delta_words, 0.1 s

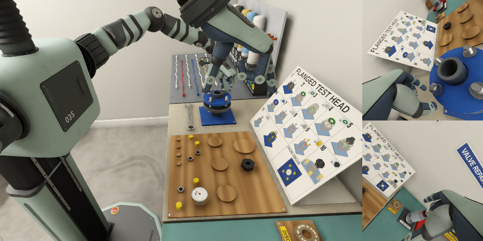R 80 146 277, -1 100 0, 99 1 -12, 61, tips 13 -11 103, 13 89 104, 5 37 62, -9 34 56. L 189 453 867, 0 100 -1, -71 1 70, 18, tips 13 -18 105, 13 -60 106, 5 -36 62, -8 -34 55. Base. Camera 573, -4 59 81, 100 6 0

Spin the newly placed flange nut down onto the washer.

R right 0 close 1t500500500i500499501m500500500r500500500 L left 16 down 1 away 3 close 1t500500500i500500500m500500500r500500500 B500500500
